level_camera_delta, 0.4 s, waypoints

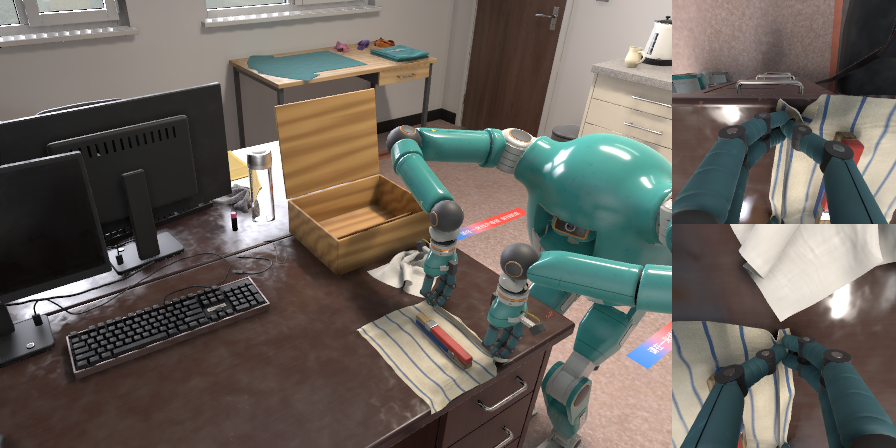R 250 791 982, 0 100 0, 83 0 56, 0, tips 0 -6 145, 12 5 147, -12 4 147. L 354 790 806, -1 100 0, -85 -1 -52, 0, tips 0 6 145, 12 -4 146, -12 -5 147. Base. Camera 810, 0 51 86, 100 -1 0

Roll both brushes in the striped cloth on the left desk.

R515500511500500500500t500517491i500487494m500487494 L519500514500497499500t500484492i500511494m500513494
